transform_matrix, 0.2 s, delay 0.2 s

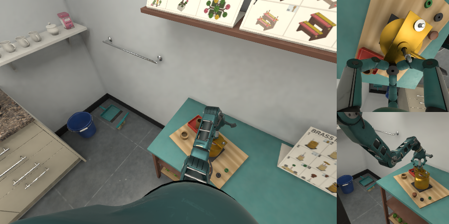R 602 -50 169, -1 1 -100, -86 51 1, 21, tips 0 -19 134, 16 9 134, -17 10 134. Base. Camera 101 26 918, 58 22 -78, 35 -93 0
matrix: -0.513 -0.858 -0.005 0.602 -0.858 0.513 0.005 -0.050 -0.002 0.007 -1.000 0.169; gripper: 0.021; thumb: 0.000 -0.019 0.134; index: 0.016 0.009 0.134; middle: -0.017 0.010 0.134
base: 0.000 0.000 0.000

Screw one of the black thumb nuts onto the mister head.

matrix: -0.992 -0.123 -0.003 0.603 -0.123 0.992 0.001 -0.049 0.003 0.001 -1.000 0.170; gripper: 0.007; thumb: 0.000 -0.015 0.133; index: 0.011 0.006 0.131; middle: -0.011 0.006 0.131
